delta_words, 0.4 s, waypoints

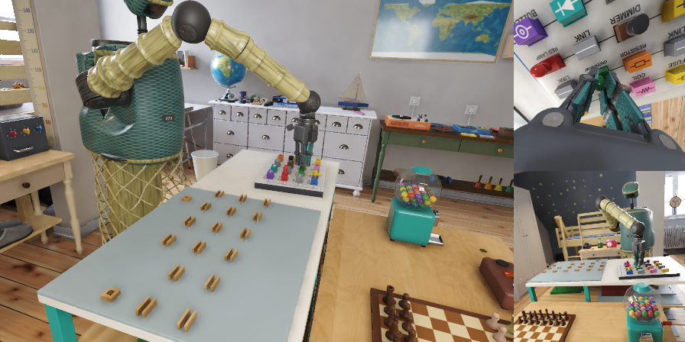R 199 362 1131, 0 100 0, 80 0 60, 14. Base. Camera 441, 2 34 94, 100 -5 0

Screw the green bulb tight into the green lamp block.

R down 1 tipnear 1 cw 46 close 5 B500500500
